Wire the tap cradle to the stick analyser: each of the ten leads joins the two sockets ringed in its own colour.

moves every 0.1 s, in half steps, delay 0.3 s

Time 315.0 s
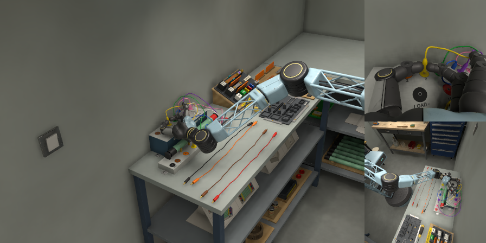C532 R465746651440507579578485561007t500483658i530612666m500514659r470609669e606686621

R501488506489510493500i500504497r500508492
R499486506489510491500m500499500r500499501
R497486508489510491500r500495505
R497488506489510491500r500493507
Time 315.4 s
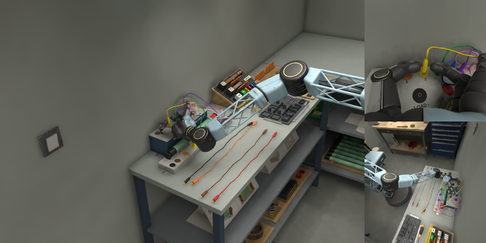C532 R466746651442512581580486559020t500478658i530624658m500521660r470630651e606686621

R500490504493506493500
hold
hold
hold
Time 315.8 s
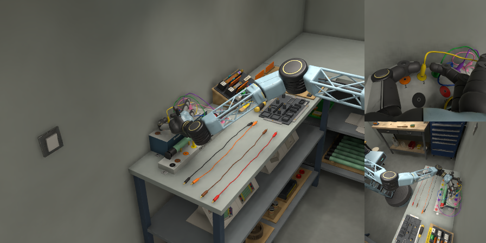C532 R465743652449521583583485554019t500477658i530625657m500520660r470626655e604683620

hold
Rt500502500m500498500
Rt500505500m500495500
hold
Rt500504500m500495500
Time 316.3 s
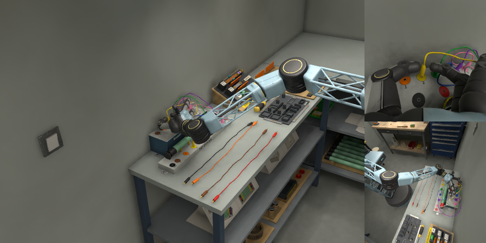C532 R465743653449522583583485554019t500478658i530625657m500520660r470625657e604682619

Rt500504500m500495500
Rt500504500m500495500
Rt500501498m500496498r500499501
Rt500507495i500497503m500487492r500494505
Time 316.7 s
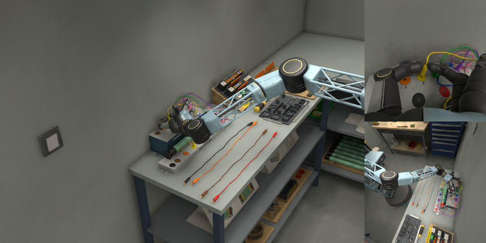C532 R465743653449522583583485554009t500482658i530625657m500515660r470625657e604682619

Rt500512491i500493506m500479485r500493506
Rt500516490i500491508m500475483r500492506
R500500500498500500500i500492506r500492506
R500502502496500498500t500517490i500492506m500474482r500492506
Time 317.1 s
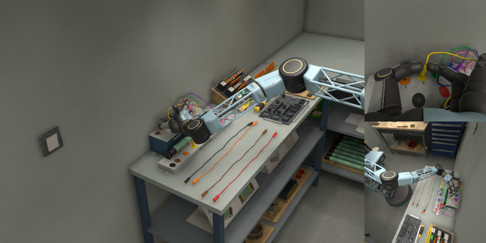C532 R465743653449522583583485554004t500484657i530623658m500512659r470622659e604682619

R500504504494500495500i500493505r500492505
R500512502494500495500r500492505
R502518502r500492505
R502522502i500501499r500492505
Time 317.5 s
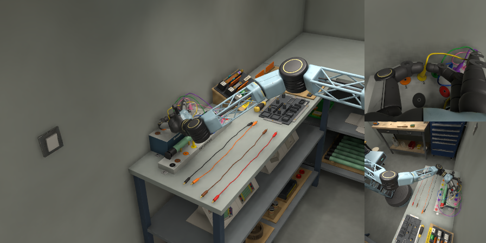C532 R465743653449524583582485555002t500485656i530609669m500511658r470612667e604682620

R502526502r500492505
R500528500r500493504
R502526500
hold
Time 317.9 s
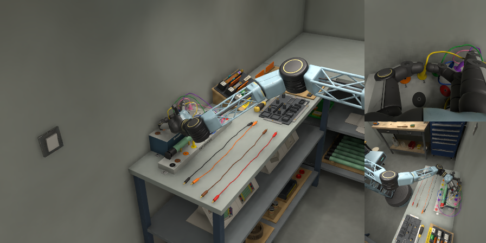C532 R465745653450526582582485555002t500485656i530605672m500511658r470602673e604682619

hold
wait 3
R502512500
R502498500
R502496502
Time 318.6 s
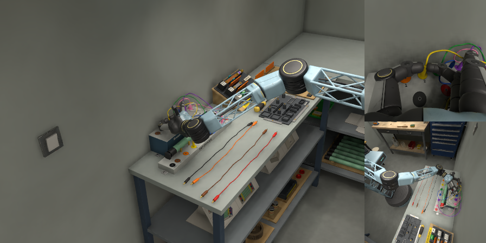C532 R465746653450526582582485555003t500485656i530603673m500511658r470597676e604683619

hold
hold
Rt500515492i500504498m500476485r500502498
Rt500507496i500513491m500488493r500513492
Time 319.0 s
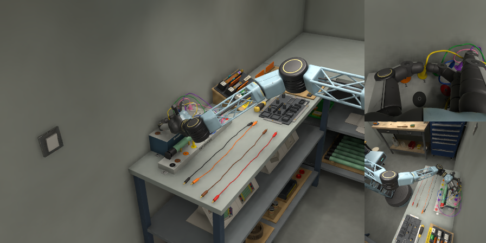C532 R465746653450527582582485555002t500485656i530603674m500511658r470597676e604682619

Rt500498500i500519486m500503500r500519489
Rt500494501i500513490m500508501r500521487
Rt500494501i500508493m500509501r500515489
R500500500t500495501i500506494r500507494
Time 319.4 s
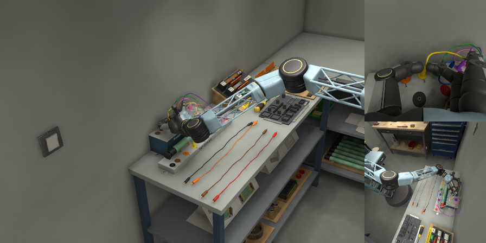C532 R465745653450526582582485555003t500484657i530610669m500511659r470604672e604682619

Rt500498501m500502501r500505496
Rr500503497
Rt500501500m500499500
Rr500502498
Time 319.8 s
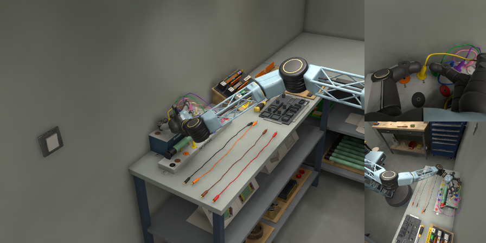C532 R465745653450526582582485555018t500478658i530622659m500520660r470622660e604682620

Rr500504496
R502502498
R505500492
R512496483
R519488472e509494509
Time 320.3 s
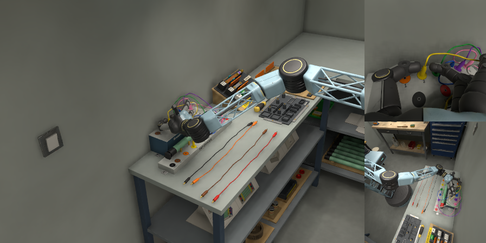C532 R465745653450526582582485555017t500479658i530625656m500519660r470622659e604682619

R524480462
R534472455503498494500
R549462450509496485500
R576464461515492471500
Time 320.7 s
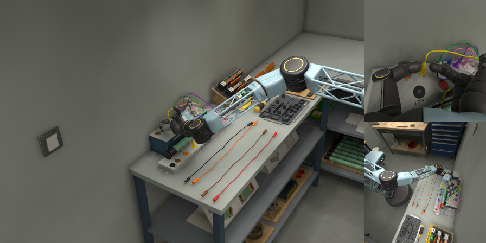C532 R468744649450526582582485555017t500479658i530625656m500519660r470622659e605681620

R602472477516490459500e555418535
R625484499513488449500e574412543
R631494518507488444500e585410542
R630504532499488444500
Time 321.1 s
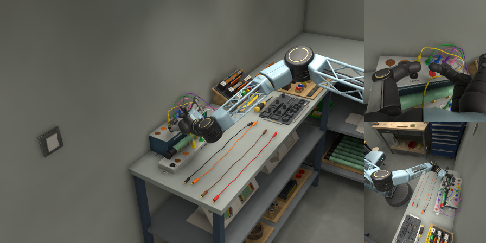C532 R480737640449527582576470557017t500479658i530625656m500519660r470622659e610671624

R627512542491488445500
R626516548481490446500e604418530
R624522551472492449500e604430526
R619526555466492451500e604440522
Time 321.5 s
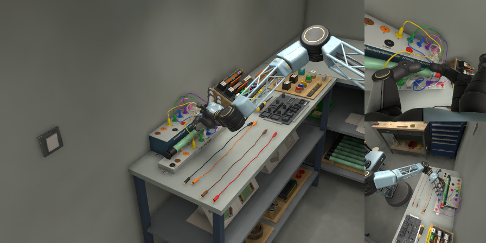C532 R506737643454542578554443562017t500479658i530625656m500519660r470622659e626653632

R617528559462494454500e601450517
R615532561458496458500e593464515
R613536562455500462500e583484516
R609540564453502464500e573506519
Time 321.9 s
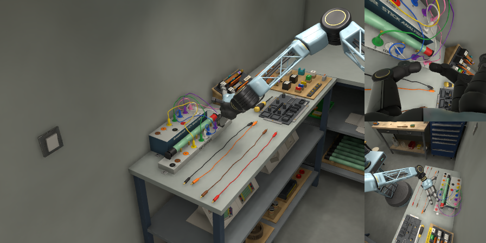C532 R531742653468568566529441575017t500479658i530625656m500519660r470622659e647639638

R607546564451502463500e560534524
R593550559455504470500
R572548547464504477500
R545540530477504484500
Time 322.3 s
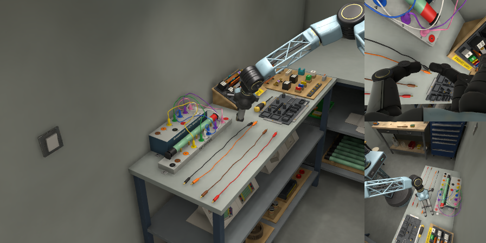C532 R554750665488590541516461591016t500479658i530625656m500519660r470622659e664635641

R525532514
R512520505
R506510503
hold
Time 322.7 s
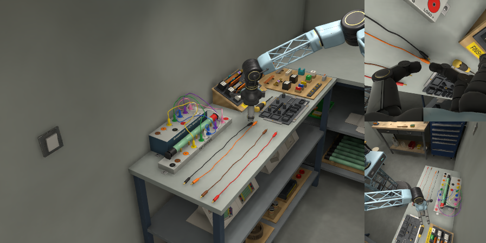C532 R567759673502598520513479597016t500479658i530625656m500519660r470622659e671644645

hold
hold
hold
R500514502
R500528504
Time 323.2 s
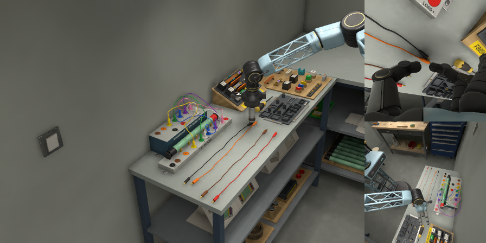C532 R568761674503598521513479597016t500479658i530625656m500519660r470622659e671646645

R501540506
R501540506
R500534502
R498526500
R500514498
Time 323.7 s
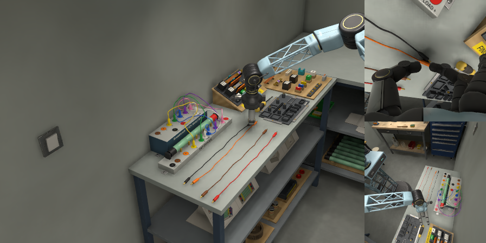C532 R568766675503598521513479597016t500479658i530625656m500519660r470622659e670648646

R502508500
R507502509
R512502519
R516500526
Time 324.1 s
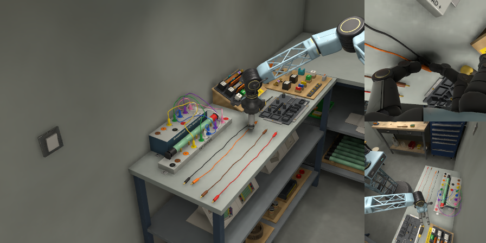C532 R568772675503598521513479597016t500479658i530625656m500519660r470622659e669652646

R516500524e518508504
R514500523
R516500524
R516500524
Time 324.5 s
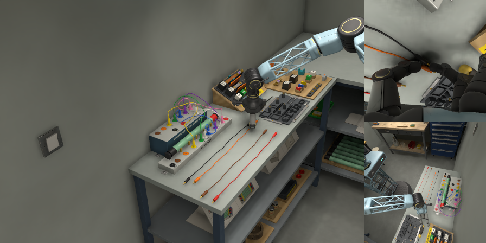C532 R570772678503598521513479597016t500479658i530625656m500519660r470622659e670652647

R514500521
R509500515
R503498506
R498490498
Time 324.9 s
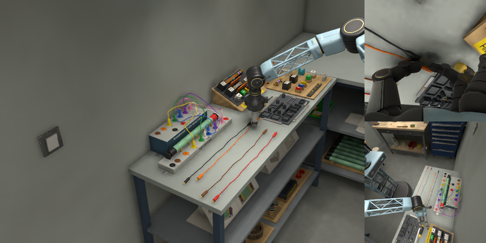C532 R573772683503598521513479597016t500479658i530625656m500519660r470622659e673653647

R496480496
R496468496
R498462496
R500468498
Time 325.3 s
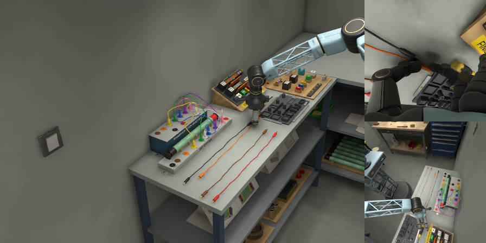C532 R574772685503598521513479597016t500479658i530625656m500519660r470622659e674653647

R500484500
hold
hold
hold
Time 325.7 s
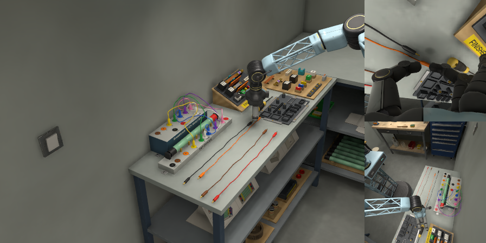C532 R574765684503598521513479597016t500479658i530625656m500519660r470622659e675649646

R502488498500490498500
R502478498498480496500
R502470498499464494500
R502472498497454490500e512494499
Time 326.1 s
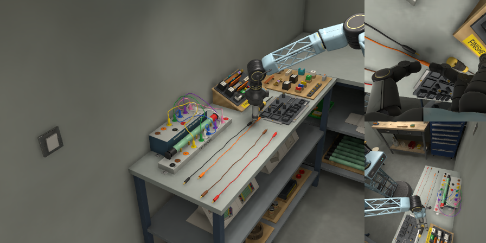C532 R574765684503598521513479597016t500479658i530625656m500519660r470622659e675649646

R504474500497446488500
R504476498495446489500
R506478497495444489500
R509484495495446489500
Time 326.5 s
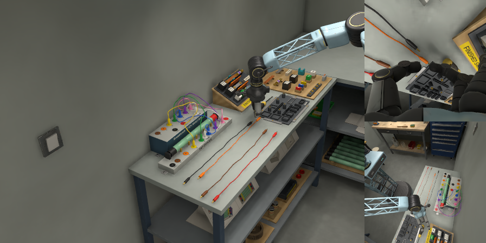C532 R574760684502598521490480597016t500479658i530625656m500519660r470622659e677646646

R506500497495446491500
R506516499493446493500
R506524499488446495500
R504524500486448497500e521542510
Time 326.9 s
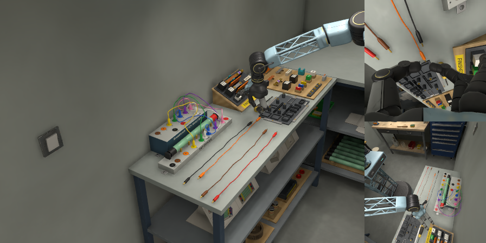C532 R575755683502598519452484586016t500479658i530625656m500519660r470622659e679645646

R504520500484458503500
R504518500482472504500
R504516502488486505500
R500518498494496503500
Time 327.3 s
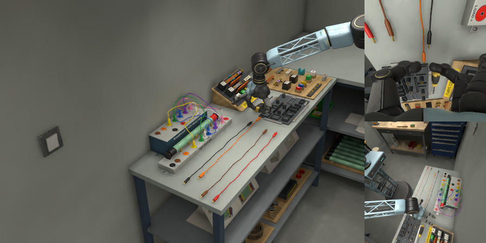C532 R576759683499599512423492563016t500479658i530625656m500519660r470622659e682650647

R500512498
hold
R500498500500500500500
hold
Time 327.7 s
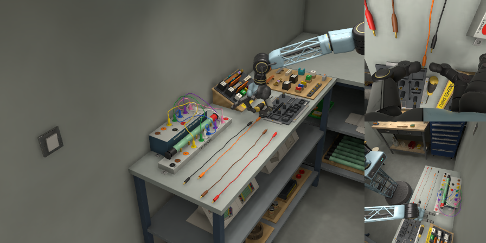C532 R577763683495600503415494552016t500479658i530625656m500519660r470622659e686657649

R500500500
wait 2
R501512506500498500500
R501526512500494500500
R501540512500492500500
